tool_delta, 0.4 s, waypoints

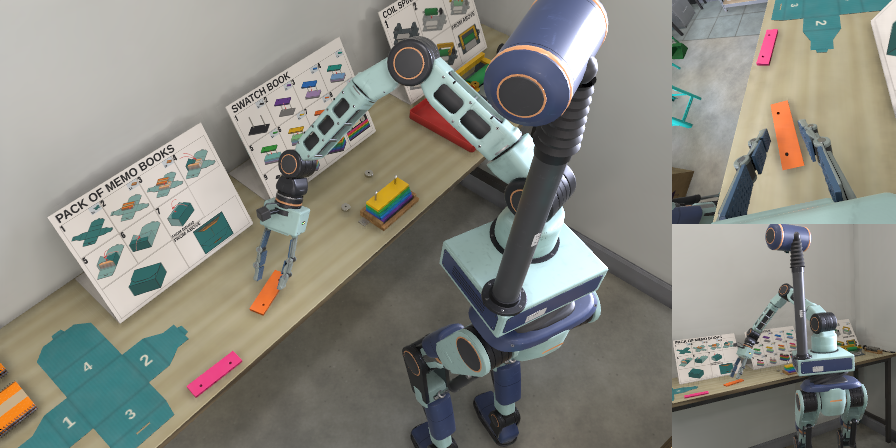R -163 1242 908, -25 82 -52, -91 -1 42, 51. Base. Camera 1292, -1 76 65, 100 1 0

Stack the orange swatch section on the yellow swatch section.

R499499527500500500500
